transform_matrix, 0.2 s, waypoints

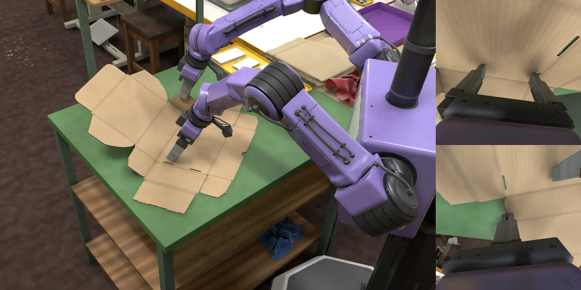R 615 -221 84, 33 -2 -95, 6 100 0, 3. L 578 -56 20, 47 -2 -88, 4 100 0, 94. Base. Camera 226 894 884, 18 -74 -65, -96 -26 3
right matrix: -0.944 0.060 0.325 0.615 0.056 0.998 -0.022 -0.221 -0.326 -0.002 -0.945 0.084; gripper: 0.003
left matrix: -0.882 0.044 0.469 0.578 0.038 0.999 -0.022 -0.056 -0.469 -0.001 -0.883 0.020; gripper: 0.094
base: 0.000 0.000 0.000

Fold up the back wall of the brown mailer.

right matrix: -0.936 0.051 0.348 0.586 0.049 0.999 -0.015 -0.219 -0.349 0.003 -0.937 0.076
left matrix: -0.885 0.035 0.463 0.579 0.030 0.999 -0.018 -0.055 -0.464 -0.002 -0.886 0.010
